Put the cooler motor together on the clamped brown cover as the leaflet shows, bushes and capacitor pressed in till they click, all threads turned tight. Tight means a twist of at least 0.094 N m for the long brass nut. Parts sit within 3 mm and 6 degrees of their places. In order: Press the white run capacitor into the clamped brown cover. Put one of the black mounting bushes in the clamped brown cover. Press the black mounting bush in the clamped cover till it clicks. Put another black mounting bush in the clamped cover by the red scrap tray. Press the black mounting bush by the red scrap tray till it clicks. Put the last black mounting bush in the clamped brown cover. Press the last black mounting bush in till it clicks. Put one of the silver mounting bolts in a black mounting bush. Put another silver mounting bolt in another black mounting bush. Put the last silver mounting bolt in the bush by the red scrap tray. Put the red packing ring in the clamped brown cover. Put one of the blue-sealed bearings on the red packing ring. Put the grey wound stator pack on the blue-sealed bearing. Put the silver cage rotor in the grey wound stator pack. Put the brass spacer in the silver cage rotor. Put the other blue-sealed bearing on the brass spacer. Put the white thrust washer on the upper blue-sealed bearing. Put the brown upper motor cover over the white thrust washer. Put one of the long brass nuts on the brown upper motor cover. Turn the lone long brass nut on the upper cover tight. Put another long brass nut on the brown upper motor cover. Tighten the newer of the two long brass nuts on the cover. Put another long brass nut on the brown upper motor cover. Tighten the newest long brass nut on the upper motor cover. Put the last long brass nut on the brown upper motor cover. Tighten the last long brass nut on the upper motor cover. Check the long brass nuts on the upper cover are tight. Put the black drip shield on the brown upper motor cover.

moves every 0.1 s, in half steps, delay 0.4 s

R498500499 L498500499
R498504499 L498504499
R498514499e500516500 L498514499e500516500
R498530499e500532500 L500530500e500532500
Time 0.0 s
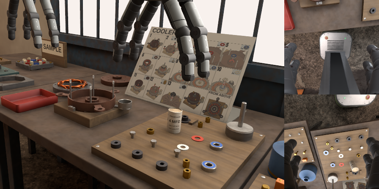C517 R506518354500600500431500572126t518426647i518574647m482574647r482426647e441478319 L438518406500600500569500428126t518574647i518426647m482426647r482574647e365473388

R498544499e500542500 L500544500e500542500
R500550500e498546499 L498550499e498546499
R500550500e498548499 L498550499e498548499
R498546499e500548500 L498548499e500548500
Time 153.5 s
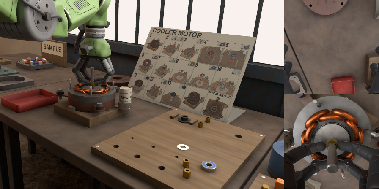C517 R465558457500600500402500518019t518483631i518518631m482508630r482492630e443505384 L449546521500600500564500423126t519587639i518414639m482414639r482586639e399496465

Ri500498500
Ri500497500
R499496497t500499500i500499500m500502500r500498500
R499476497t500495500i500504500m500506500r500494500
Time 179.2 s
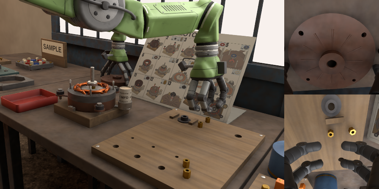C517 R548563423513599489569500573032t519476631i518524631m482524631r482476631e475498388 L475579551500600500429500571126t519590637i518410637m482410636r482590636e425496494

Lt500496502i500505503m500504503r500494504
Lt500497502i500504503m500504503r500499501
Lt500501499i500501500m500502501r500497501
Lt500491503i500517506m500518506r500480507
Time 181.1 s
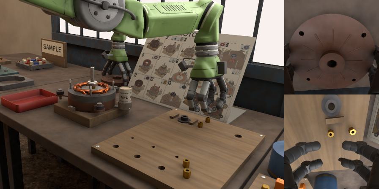C517 R548563423513599489569500573040t519472635i518528635m482528635r482472635e475498388 L475578551500600500429500570126t519578643i518423644m482423644r482579643e425496494

hold
hold
Rt500510500i500494500m500494500r500506500 L499488497
Rt500513500i500489500m500489500r500511500 L499474497
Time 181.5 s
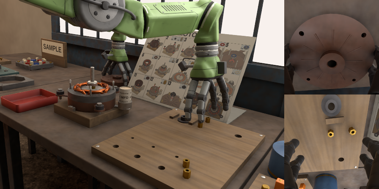C517 R548563423513599489569500573126t519427647i518572647m482572647r482428647e475498388 L475578551500600500429500571126t519578643i518423644m482423644r482579643e425496494

Rt500511500i500489500m500489500r500511500 L498446499
Rt500507499i500490499m500490499r500510499 L496424499
R497498497500500500500t500505500i500490500m500490500r500511500 L497406497
R499498497t500505500i500489500m500489500r500511500 L499398497
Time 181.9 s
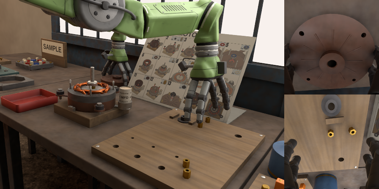C517 R548563423513599489569500573126t519429647i518572647m482572647r482428647e475498388 L475578550499600500429500570126t519578643i518423644m482423644r482579643e425496494

Rt500505500i500489500m500489500r500512500 L498398493
Rt500506500i500489500m500489500r500511500 L498404482
Rt500507500i500489500m500489500r500511500 L495414460
Rt500508500i500489500m500489500r500512500 L493430436500498500500
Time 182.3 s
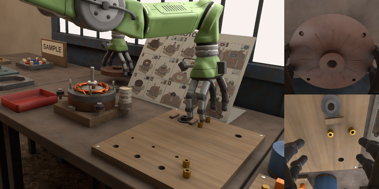C517 R548563423513599488569500573097t519443647i518556647m482556647r482445647e475498388 L475562550500600501429500571126t519578643i518423644m482423644r482579643e423496492

Rt500509500i500488500m500489500r500512500 L490454418
Rt500509500i500488500m500488500r500512500 L490472407497496501500t500471507m500544507
Rt500508500i500488500m500488500r500512500 L488484402
Rt500511500i500487500m500487500r500512500 L489488403497496501500
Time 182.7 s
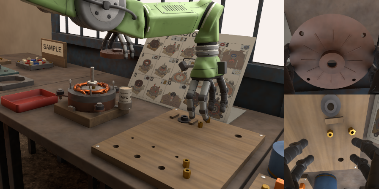C517 R549563423512599488569500573078t519450647i518544647m482544647r482457647e475498388 L474545546501600501429500571126t519578643i518423644m482423644r482579643e422494489

Rt500512500i500492500m500492500r500506500 L489492403
Rt500512500i500494500m500494500r500506500e504502501 L488492402497498501500e469494444
Rt500512500i500496500m500496500 L488492402497498501500
Rt500503499i500492498m500492498r500508498 L488490402499496502500
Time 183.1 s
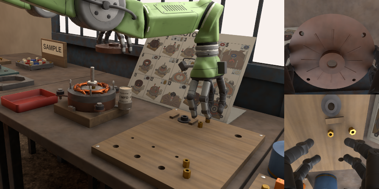C517 R549563423512599488569500573050t519462647i518528647m482528647r482473647e475498388 L472538525501600501427500569126t519578643i518423644m482423644r482579643e415499474

Rt500512496i500479492m500479492r500521492 L488492402
Rt500501500i500499500m500499500r500501500 L489492403497498501500
Rt500508498i500493497m500493497r500507497 L489492403497496501500
Rt500498502i500511504m500511504r500489504 L488492402
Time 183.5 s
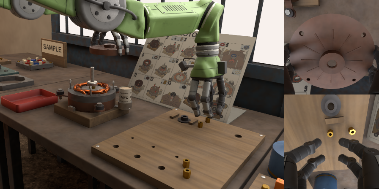C517 R549563423512599488569500573029t519476647i518521647m482521647r482479647e475498388 L470537507501600501426500567126t519578643i518423644m482423644r482579643e409499465

Rm500508502 L487492404498498499500
L487492404498498499500
L488494402497496501500
Ri500501500r500499500 L489498405
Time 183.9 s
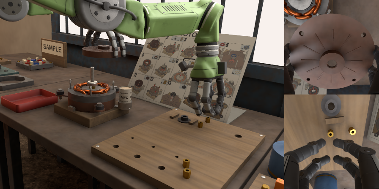C517 R549563423512599488569500573012t519482645i518511644m482511644r482489644e475498388 L467536487500600501424500565126t519578643i518423644m482423644r482579643e402501455

L490512418498498499500
L491526435498498499500
L494540462
R498498499 L498542487
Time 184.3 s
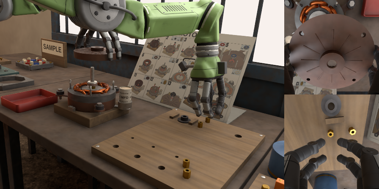C517 R549563423512599488569500573021t519481647i518519647m482519646r482481647e475498388 L464535464500600500422500563126t519578643i518423644m482423644r482579643e393501448

L499526497
L498506499
L496498499
hold
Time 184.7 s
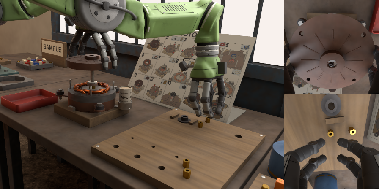C517 R549563423513599488569500573022t519481647i518519647m482519646r482481647e476498388 L463541453501600500422500562126t519578643i518423644m482423644r482579643e391506446

hold
hold
L497498501
R496498499
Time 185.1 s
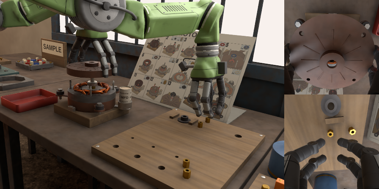C517 R549563423512599488569500573022t519481647i518519647m482519646r482481647e475499388 L463545452501600500422501562126t519578643i518423644m482423644r482579643e391509446

hold
hold
hold
L500500500502500501500
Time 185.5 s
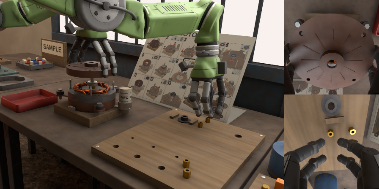C517 R548563423512599488569500573022t519481647i518519647m482519646r482481647e475499388 L463545453501600499422501562126t519578643i518423644m482423644r482579643e391509446

L502504501501500503500t499470507i501545507m501543507r501452507
L502506501501500504500
L500506500
L499506497e500500500
L496508499e497500501
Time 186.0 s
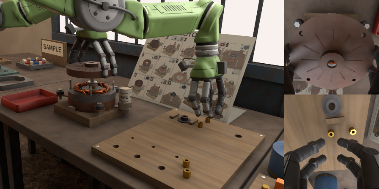C517 R548563423513599488569500573022t519481647i518519647m482519646r482481647e475499388 L463545453500600500422500562126t519578643i518423644m482423644r482578643e391509446

L498508499e497500501
R498498499 L498506499e497500501
L498506499e497500501
L498508499e497500501
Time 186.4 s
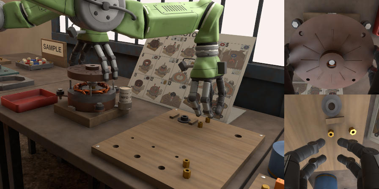C517 R548563423513599488569500573022t519481647i518519647m482519646r482481647e475498388 L464548453498600500422498562126t519578644i518422643m482422643r482578643e392509446

L498508499e497500501
L498508499e497498501
L498508499e497500501
L498506499e500502500
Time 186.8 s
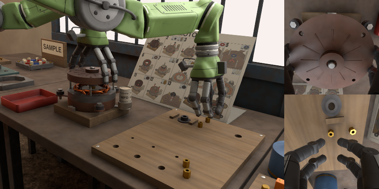C517 R548563423512599488569500573022t519481647i518519647m482519646r482481647e475498388 L464550453498600500422498562126t519578644i518422643m482422643r482578643e391510446

L498506499e500504500
L498506499e498504499
L498508499e498504499
L498508499e498502499
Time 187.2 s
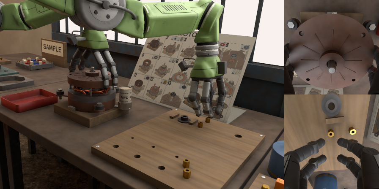C517 R548563423513599488569500573022t519481647i518519647m482519646r482481647e475498388 L464552453498600500422498562126t519578644i518422643m482422643r482578643e390510446

L498508499
L498506499
L498506499
L498508499
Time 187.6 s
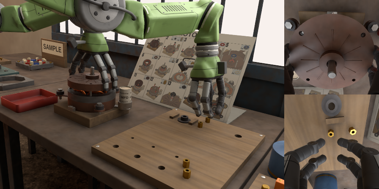C517 R548563423512599488569500573022t519481647i518519647m482519646r482481647e475499388 L464555453498600500422498562126t519578644i518422643m482422643r482578643e390511446

L498508499
L498506499
L498508499
L498508499
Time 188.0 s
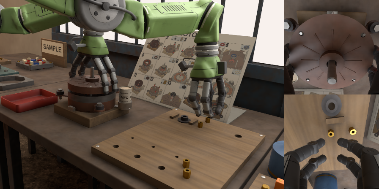C517 R548563423512599488569500573022t519481647i518519647m482519646r482481647e475499388 L464557453498600500422498562126t519578644i518422643m482422643r482578643e390512446

L498496499
hold
hold
hold
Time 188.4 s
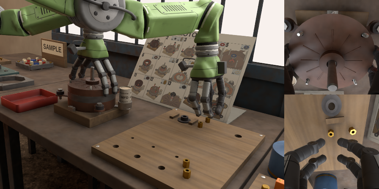C517 R548563423513599488569500573022t519481647i518519647m482519646r482481647e475499388 L464559453499600500422499562126t519578643i518422643m482422643r482578643e390512446

Li501546508m501544508r501453508
hold
L498500499t499476507i501540508m501538508r501460508
Lt500490504i500516506m500515506r500484506
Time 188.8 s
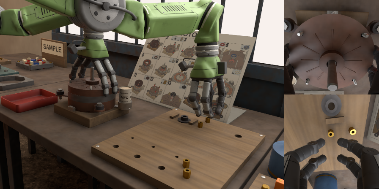C517 R548563423513599488569500573022t519481647i518519647m482519646r482481647e475499388 L464558453498600500422499562126t519578644i518422643m482422643r482578643e390512446

Lt500501500i500499500m500499500r500500501
Lm500499499r500500499
Lt500501500i500499499m500499499r500500499
Lt500501500i500499499m500499499r500500499
Lt500503498i500497498m500497498r500503498
Lt500508494i500492494m500491494r500509494
Lt500506495i500492494r500509494
Lt500502498i500495497m500495497r500505497
Lt500499501i500500501m500500501r500500501
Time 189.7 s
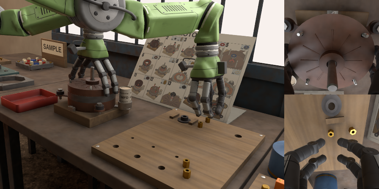C517 R548563423512599488569500573022t519481647i518519647m482519646r482481647e475499388 L464559453498600500422499562126t519582643i518418642m482419642r482581642e390512446

Li500503502m500503502r500497502
Lt500499501i500504503m500504503r500496503
Li500502502
Lm500501501r500499501
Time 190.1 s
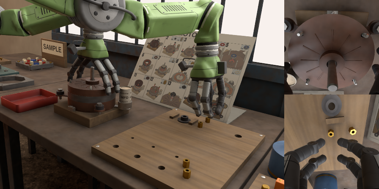C517 R548563423513599488569500573022t519481647i518519647m482519646r482481647e475499388 L464559453498600500422499562126t519587638i518411636m482411636r482589636e390512446

R498500499 L496498499i500499500r500501500
R496514499 L496480499
R496530499 L498460499
R496540499 L498444499
R498536499 L498436499i500501500
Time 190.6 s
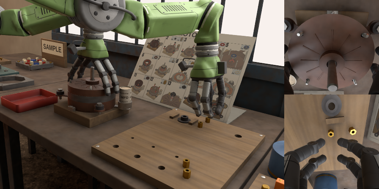C517 R548563423513599488569500573022t519481647i518519647m482519646r482481647e475499388 L464559453498600500422499562126t519586639i518414639m482414639r482586639e390512446

R498524499 L499434502
L498434506
L496456535
L496484571
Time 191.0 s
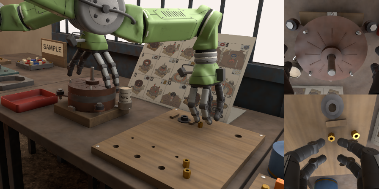C517 R548568422512599488569500573022t519481647i518519647m482519646r482481647e475500388 L464551453499600500422499562126t519586639i518413639m482414639r482587639e390509446

Re502502501 L496510596e504480512
L496526609501498498500e509490518
L494530614
L494522614
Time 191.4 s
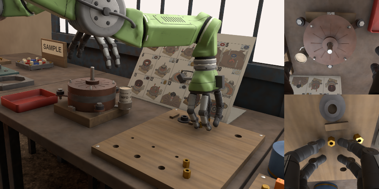C517 R548572422512599488569500573022t519481647i518519647m482519646r482481647e476501388 L463538458499600500422499562126t519586639i518414639m482414639r482587639e392501448

L489510617
L481502616
L469498614
L459500611503500499500
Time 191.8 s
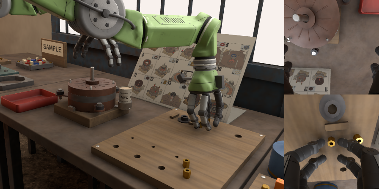C517 R548572423513599488569500573022t519481647i518519647m482519646r482481647e475502388 L463543481499600499421500562126t519586639i518414639m482414639r482587639e396500452

L452502606
L450504601503500499500
L458502583
L469502559
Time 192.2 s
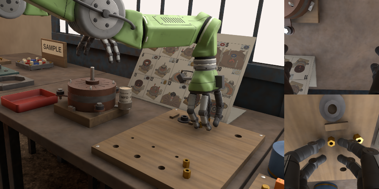C517 R548572422513599488569500573022t519481647i518519647m482519646r482481647e475502388 L459544503499600499421500562126t519586639i518414639m482414639r482587639e399499459

L482500532
L492500510
Re502500501 Le499494497
hold
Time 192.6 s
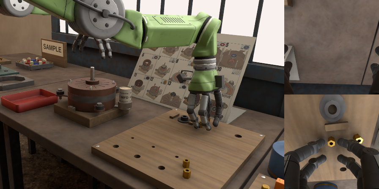C517 R548572423513599488569500573022t519481647i518519647m482519646r482481647e475502388 L450545524500600499421501562126t519586639i518414639m482414639r482587639e400498467

hold
hold
hold
hold
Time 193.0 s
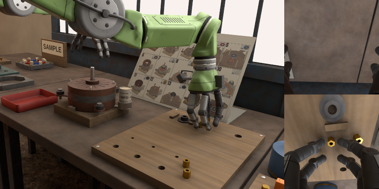C517 R548571423513599488569500573022t519481647i518519647m482519646r482481647e475502388 L447545529500600500421500562126t519586639i518414639m482414639r482587639e400496469

L501498498
hold
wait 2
R499500497t500504500i500495500m500496500r500505500
Rt500505500
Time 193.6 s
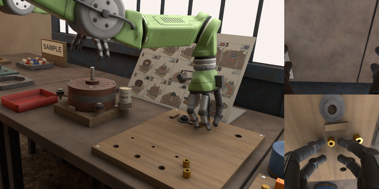C517 R548572423513599488569500573022t519481647i518519647m482519646r482481647e475502388 L448545529500600500421500562126t519586639i518414639m482414639r482587639e400497469

R499500497t500505500i500494500m500496500r500505500
R499500497t500505500i500494500m500496500r500505500
Rt500505500i500494500m500496500r500505500
Rt499500500i500499500m500496501r500505500
Rt500499499i500500499m500496500r500506500
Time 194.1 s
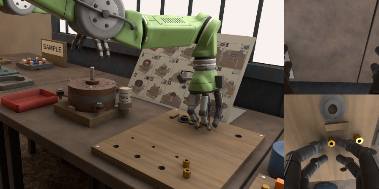C517 R548572422513599488569500573014t519485647i518515647m482516646r482485647e475502388 L448545529500600500421500562126t519586639i518414639m482414639r482587639e400497469

Rm500495500r500506500
Rm500494500
Rm500495500
Rt500506498i500491497m500492496r500509496
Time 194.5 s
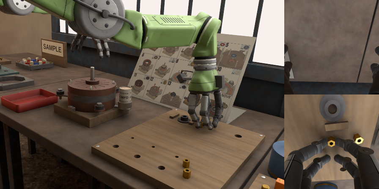C517 R548572422513599488569500573011t518486647i518513647m482511647r482491647e475502388 L448545529500600500421500562126t519586639i518414639m482414639r482587639e400497469

Rt500511496i500483493m500486492r500516491 L499498497
R498496499t500509496i500486494m500488493r500515492
R498486499t500510496i500486494m500487493
R498470499r500515493
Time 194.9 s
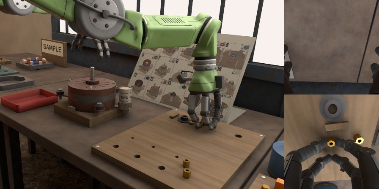C517 R548572422513599488569500573012t519486646i518513647m482507647r482494648e475502388 L448545529500600500421500562126t519586639i518414639m482414639r482587639e400497469

R493446502500492500500i500485494m500486493
R483426505500480500500t500510496r500515492
R459420515500452500500t500511495i500483492m500484492r500517491
R434424526499424502500t500513494i500481491m500482490r500519489
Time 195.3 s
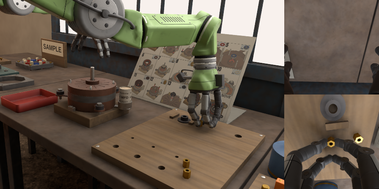C517 R548569422513599488569500573008t519487646i518511646m482507646r482496646e475502388 L448545529500600500421500562126t519586639i518414639m482414639r482587639e400497469

R417442532497408501500t500515494i500479490m500480489r500521488
R412462535497400501500t500516492i500477488m500477487r500523486
R408476533499396502500
R405480535499396504500
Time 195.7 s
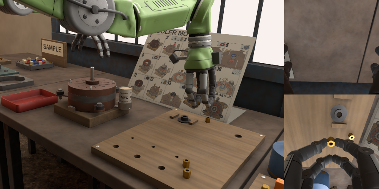C517 R540553426516598493541499591007t519488646i518511646m482507646r482496646e467501385 L448545529500600500421500562126t519586639i518414639m482414639r482587639e400497469

R403480534499398504500t500516493i500476488
R401480533499398502500
R398478532499396502500
R396480529499398502500
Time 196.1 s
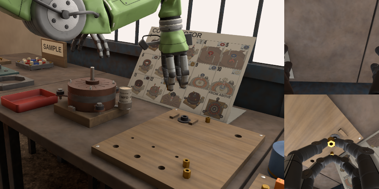C517 R523547433518598504477500597007t519488646i518511646m482506646r482496646e457503381 L448545529500600500421500562126t519586639i518414639m482414639r482587639e400496469

R396480529501398503500
R395480527501398504500
R395478522499396504500
R393478520499396502500
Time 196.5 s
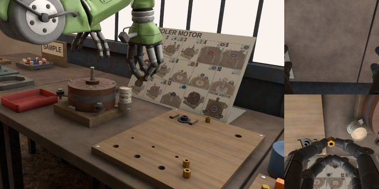C517 R502542440510599514416501555007t519488646i518511646m482506646r482496646e448505377 L448545529500600500421500562126t519586639i518414639m482414639r482587639e401496469

R394480518499396502500
R395480516499396504500
R397480515499396504500
R399484511501398503500
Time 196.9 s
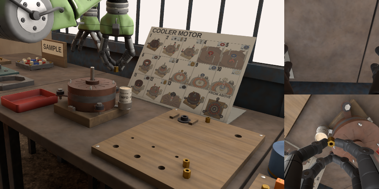C517 R480538446498599516402501483007t519488646i518511646m482506646r482496646e444504374 L448545529500600500421500562126t519586639i518414639m482414639r482587639e401497469

R404500509501400503500
R413518508499408502500
R442536503499440502500
R474544502499472502500
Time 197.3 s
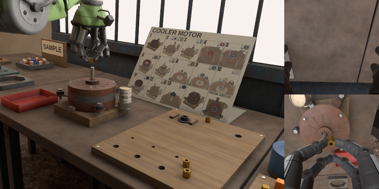C517 R455534450486599509449500414007t519488646i518511646m482506646r482496646e441500376 L448545529500600500421500562126t519586639i518414639m482414639r482587639e401497469

R494530498
hold
R499500496
hold
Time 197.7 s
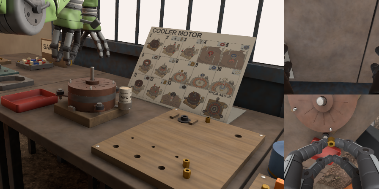C517 R442539451484599501492499400007t519488646i518511646m482506646r482496646e439502379 L448545529500600500421500562126t519586639i518414639m482414639r482587639e401497469

hold
hold
R500506494502460501500e501490503 Le502502501
R504512489502420501500
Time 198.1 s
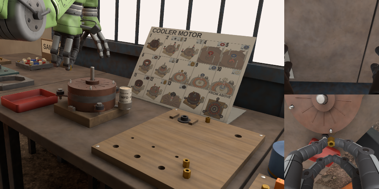C517 R442542451483599500493499400007t519488646i518511646m482506646r482496646e439504379 L448545529500600500421500562126t519586639i518414639m482414639r482587639e401497469

R507516487502404501500
R507516487502408501500
R506520489502426501500
R505522491500448500500
R502514494500472500500
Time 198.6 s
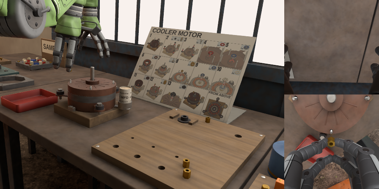C517 R442543450483598496522500402007t519488646i518511646m482506646r482496646e439503380 L448545529500600500421500562126t519586639i518414639m482414639r482587639e401497469

hold
hold
hold
hold
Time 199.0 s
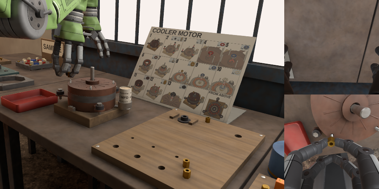C517 R444548448487598487572500431007t519488646i518511646m482506646r482496646e439504381 L448545529500600500421500562126t519586639i518414639m482414639r482587639e401497469

R501500498
hold
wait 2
R499500496
R500504494501498498500
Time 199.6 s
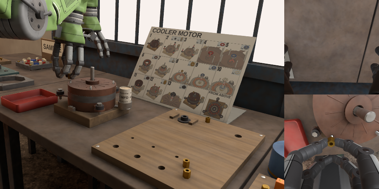C517 R444548448487598488573501432007t519488646i518511646m482506646r482496646e439504381 L448545529500600500421500562126t519586639i518414639m482414639r482587639e401497469

R500506494
R499508497
R498508499
R499508497
R499506497
hold
